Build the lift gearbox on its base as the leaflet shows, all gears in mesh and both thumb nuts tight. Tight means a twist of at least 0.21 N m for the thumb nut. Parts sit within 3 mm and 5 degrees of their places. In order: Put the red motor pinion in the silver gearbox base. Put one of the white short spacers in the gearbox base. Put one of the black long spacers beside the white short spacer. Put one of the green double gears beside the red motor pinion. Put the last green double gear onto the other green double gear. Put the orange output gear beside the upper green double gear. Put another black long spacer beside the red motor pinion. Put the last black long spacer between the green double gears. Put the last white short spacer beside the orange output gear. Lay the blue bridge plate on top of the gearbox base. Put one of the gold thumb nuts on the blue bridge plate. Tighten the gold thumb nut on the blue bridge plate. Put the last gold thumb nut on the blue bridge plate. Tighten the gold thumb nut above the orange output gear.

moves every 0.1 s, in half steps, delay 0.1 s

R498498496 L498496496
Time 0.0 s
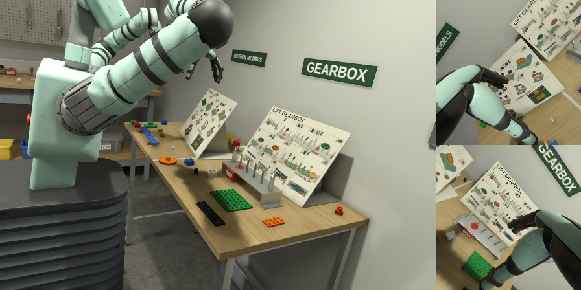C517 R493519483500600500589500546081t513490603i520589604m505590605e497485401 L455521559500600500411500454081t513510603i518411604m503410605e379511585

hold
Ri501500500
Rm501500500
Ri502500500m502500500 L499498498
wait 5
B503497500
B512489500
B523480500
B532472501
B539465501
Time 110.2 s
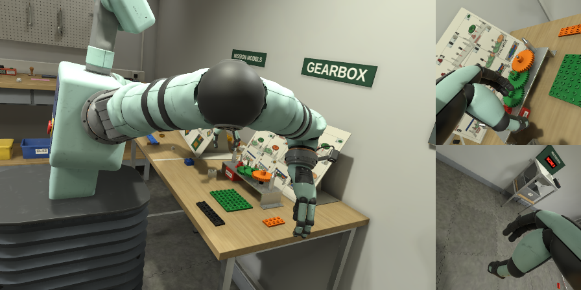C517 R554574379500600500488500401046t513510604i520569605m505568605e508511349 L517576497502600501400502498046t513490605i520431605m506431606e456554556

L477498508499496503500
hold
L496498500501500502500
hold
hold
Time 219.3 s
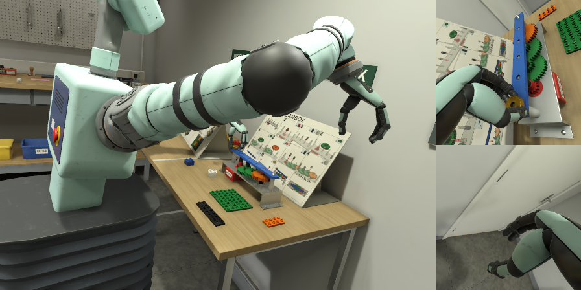C517 R581529399500600500590500457046t513510605i520568606m505569606e521503346 L532585528500600500416500554018t520479604i519448605m505448604e446565548

L500498504500520500500t488476491
hold
Lt485477491i499511496
hold
L498498501500500500500
hold
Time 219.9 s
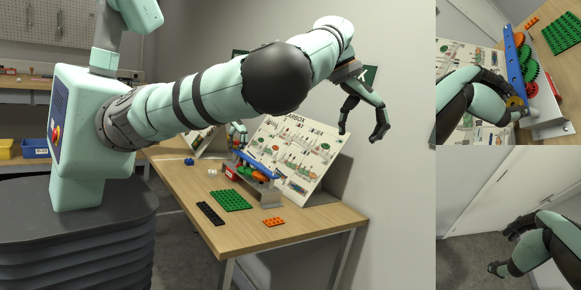C517 R581529399500600500590500457046t513510605i520568606m505569606e522503347 L532585528500600500425500566017t521478604i520449605m505448604e448564547

hold
Lt485476490i498509497
hold
hold
hold
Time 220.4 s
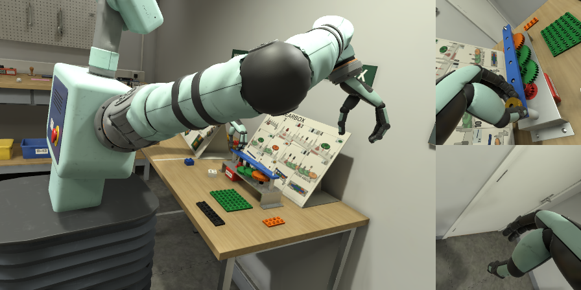C517 R580528399500600500590500457046t513510605i520568606m505569606e522503347 L532585527500600500425500566017t518478604i520450605m506448605e447564547

L502498510t488480493i499506498m500509497
L503496512502502499500t494492498i500503499m500504499
Lt500501500i500500499m499500500
Lt499501500i500499500m499499500
L499494507500498500500t498501500i499499500m500498500
L495490504t497501500i499499500m500498500
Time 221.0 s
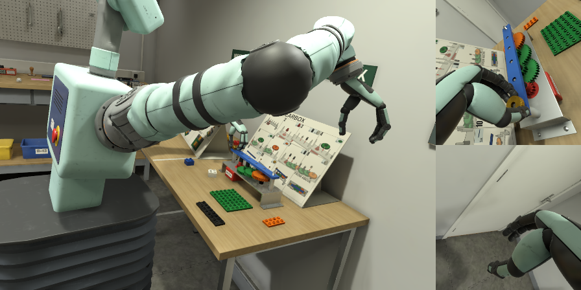C517 R581529399500600500590500457046t513510605i520568606m505569606e522503347 L532584528500600500426500567022t522481604i520447605m505446605e448564547

Lt497503500i499497500m500495500
Lt495509500i500488500m500490500
Lt494508500i500487499
Lt495504500i500490500m500493500
Lt497500500i500497500
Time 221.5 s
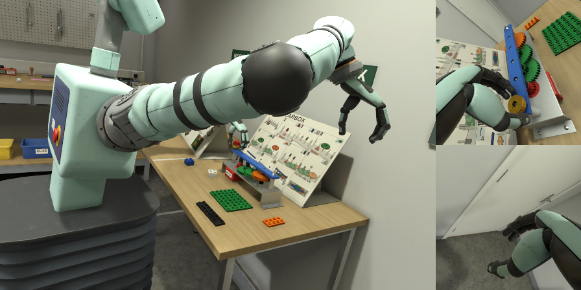C517 R581529399500600500590500457046t513510605i520568606m505569606e521503347 L532584528500600500425500566040t515488604i520435605m505436605e447563548

hold
hold
L496496500i500501500
hold
L496498502
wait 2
L497496499500492500500t500499500m500501500
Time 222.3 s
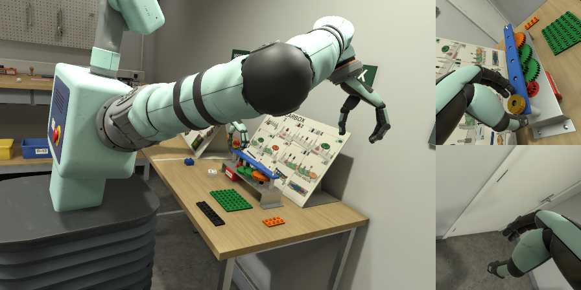C517 R581529399500600500590500457046t513510605i520568606m505569606e521503346 L532584529500600500425500566041t513488604i520434605m505434605e447563548

L497496499498484501500t500492499i500504500m500504499
L496498500498476501500t500498500i500502500m500503500
L496498500500470500500t500494500i500503500m500503500
L497498499500468500500t501486497i499508498m500508498
L498498501500464500500t500497500i500502500m500502500
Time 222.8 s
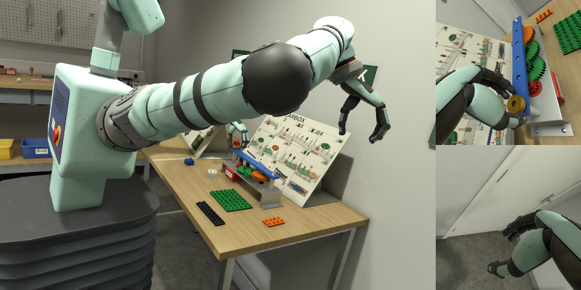C517 R581529399500600500590500457046t513510605i520568606m505569606e521503346 L532584528500600500415500552034t513484604i520437605m505438605e445564549

L498498501500464500500t499503500i500499500m500499500
L499498498500464500500t499505501
L499498498502462499500t500505501
L496498497502464499500t500502500
L497498499499464498500
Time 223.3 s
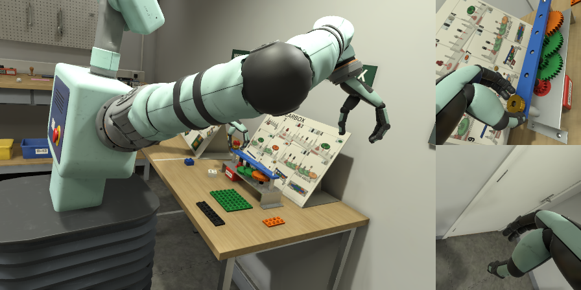C517 R581529399500600500590500457046t513510605i520568606m505569606e521503347 L532584529500600500402500519033t512484604i520438605m505438605e442564551

L497498499499464498500t500499500
L496498502500468500500
L498496501500472500500
L497496499500478500500
L497498499500486500500
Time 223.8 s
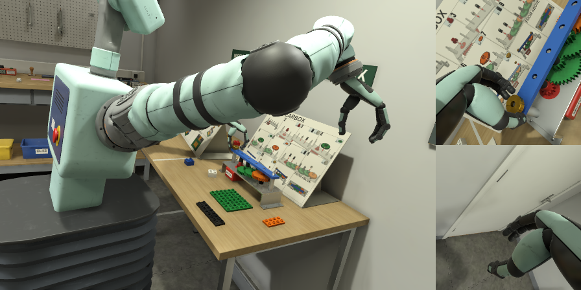C517 R581529399500600500590500457046t513510605i520568606m505569606e521503347 L532584528500600500401500487033t513484605i520438605m505438605e443563551

L497498499500494500500
L496498500500498500500
hold
hold
Lt500497500i500502500m500502500
L498498501500502500500t500495500i500504500m500505500
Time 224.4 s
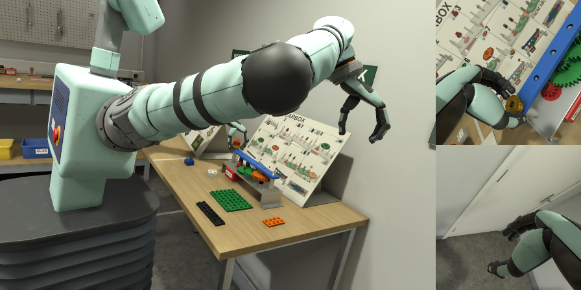C517 R581529399500600500590500457046t513510605i520568606m505569606e521503347 L532584528500600500402500480033t513484605i520438605m505438605e443563550

Lt500495500
Lt500499500i500504500m500505500
Lt500500499i500504500m500505500
Li500504500
Li500504500m500500501
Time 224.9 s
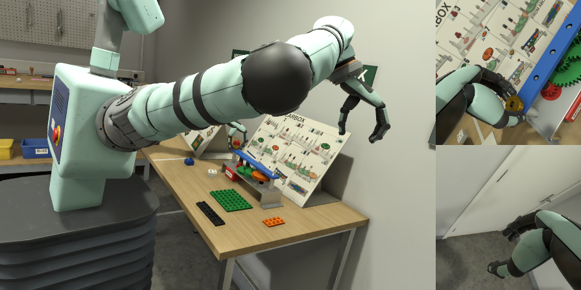C517 R581529399500600500590500457046t513510605i520568606m505569606e521503347 L532584528500600500402500481025t513482605i520443605m505445605e443563550

Li500504500m500499500
L497496499500514500500t500500501i500504500
L497496499500528500500t500496500i500501500m500503499e496510497
L496496502500532500500t501487498i499505499m500507498
L496498502500534500500i499504498m500507498
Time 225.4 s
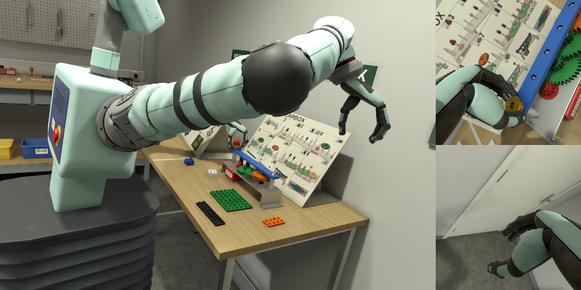C517 R581529399500600500590500457046t513510605i520568606m505569606e521503347 L532584528500600500400500495024t513482605i520446605m505445605e443564550

L496498502499534498500t501485496i499506497m500507497
L498496501499534498500t500484495i499507497m499508497
L498496501500534500500t499483495i499508498
L498496501500534500500t497483495i499508498
L498496501500534500500t496481494i499510497m500508497
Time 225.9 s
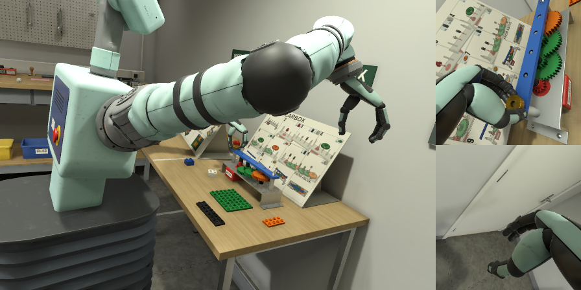C517 R581529399500600500590500457046t513510605i520568606m505569606e521503347 L532585528500600500404500527020t517479604i520446605m504448605e442564550

L498496501500534500500t495478493i499511496m500509496
L498496501500534500500t494476491i499513495m500510495
L498496501500536500500
L498496501500536500500t492476491i498512496m501509496
L499496503500532500500t491477491
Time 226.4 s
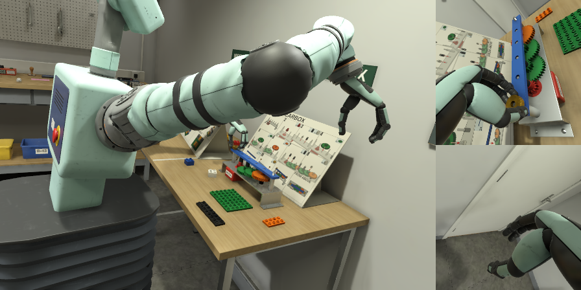C517 R581529399500600500590500457046t513510605i520568606m505569606e521503347 L532585528500600500418500557018t520478604i521448604m504449604e445563549

L500496504500520500500
L499496503t488477492
L499496503
Lt485477491
L498498501500500500500
hold
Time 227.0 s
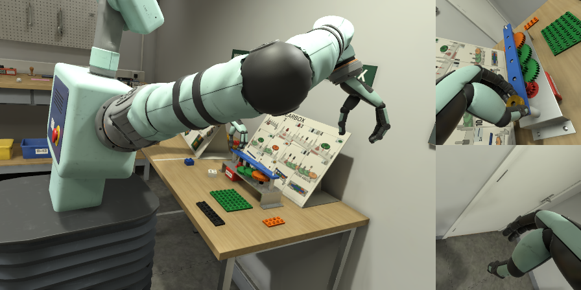C517 R581529399500600500590500457046t513510605i520568606m505569606e522503347 L532585528500600500425500566018t521478604i520447605m505448604e447562548

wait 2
Lt490479493i499509497m500508497
L500496504502502499500t495492498i500504499m500503499
Lt500501500i500499500m500499500
Lt499501500
L497494504t498502500i499499500m500498500
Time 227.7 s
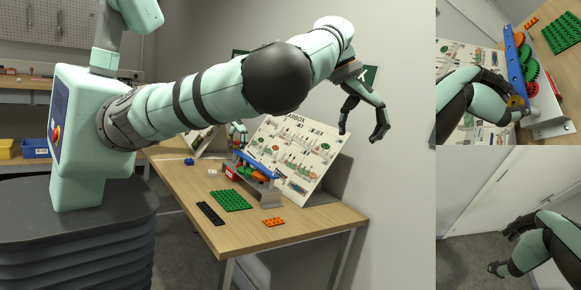C517 R581529399500600500590500457046t513510605i520568606m505569606e522503347 L532584528500600500426500567020t523479604i520446605m505448605e447562548

L495490503t497502500i500498500m500497500
Lt497504500i500496500m500494500
L494494501t494508500i500490500m500489500
Lt494506501i500489500
Lt494503500i500493500
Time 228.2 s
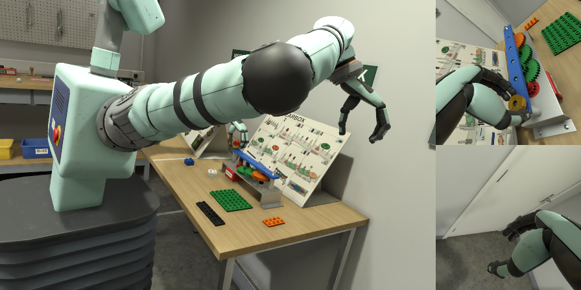C517 R581529399500600500590500457046t513510605i520568606m505569606e521503346 L532583529500600500426500567034t519485604i520439605m505439605e447562548

L497496499t496500500i500498500
L498484501t497505500i500495500m500493500
L495470503498498501500t498509500i500492500m500491500
L485458509498494501500t499508500
L471454518500492500500
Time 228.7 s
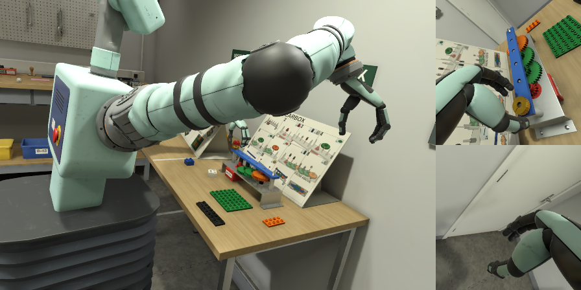C517 R581529399500600500590500457046t513510605i520568606m505569606e521503346 L531579529500600500425500566051t513492604i520429605m505429605e447560549

L448466531500486500500
L428482544500478500500
L417496554500472500500
L411504559498470501500
L409510560499472503500
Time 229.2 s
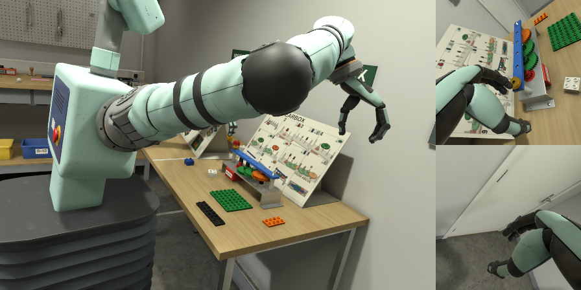C517 R581529399500600500590500457046t513510605i520568606m505569606e521503346 L515574540501600500413500550057t513495604i520426605m505426605e431558558

L410512562499472503500e400506518
L412512563498470501500e401504511
L413512565500470500500e401496506
L415512568501468502500e405490500
L418512569499468503500e412486495
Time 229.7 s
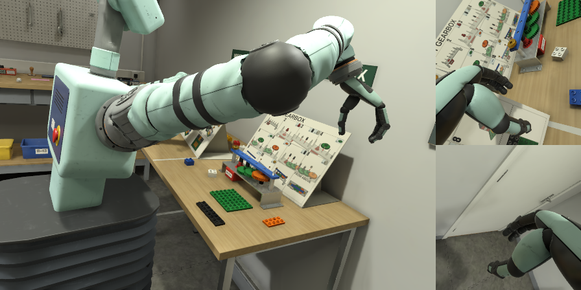C517 R581529399500600500590500457046t513510605i520568606m505569606e521503347 L491578558501600500403501523057t513495604i520426605m505426605e402558563

L418512571501468502500e418484490
L422514574501468502500
L425512577500468500500
L428512578500468500500
L430512581501468502500e457494484
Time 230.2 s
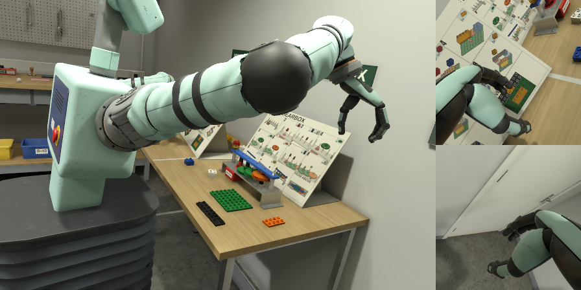C517 R581528399500600500590500457046t513510605i520568606m505569606e522503347 L469581579501600499400501492057t513495604i520426605m505426605e379554560

L433512584501468502500
L439514586501466502500
L441514587501466502500
L443512591503466501500
L446512592503466501500
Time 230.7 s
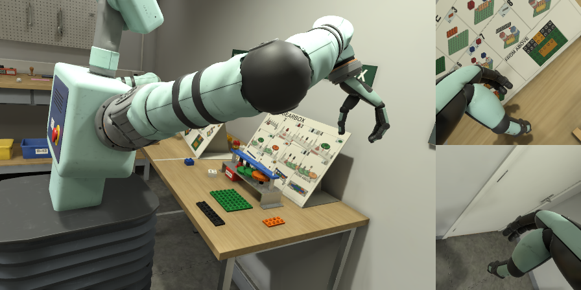C517 R581529399500600500590500457046t513510605i520568606m505569606e522503347 L452586603500600499408500462057t513495604i520426605m505426605e370552556

L450514592501466502500
L453514594501466502500
L456516595503466501500
L459518592503468501500
L463524581503470501500
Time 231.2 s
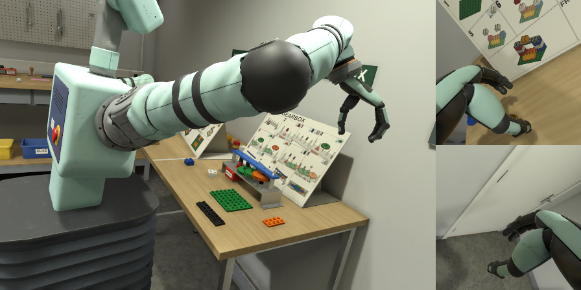C517 R581528399500600500590500457046t513510605i520568606m505569606e522503347 L439590629500600499424499435057t513495604i520426605m505426605e374554558

L470532564503476501500
L481534540503486501500
L491530518504492503500
L498518505
hold
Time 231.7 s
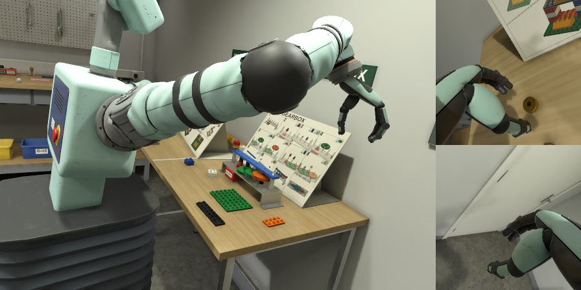C517 R581528400500600500590500457046t513510605i520568606m505569606e521503347 L433599642500600499435499424057t513495604i520426605m505426605e384557561

hold
hold
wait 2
L500496496
L502496495
hold
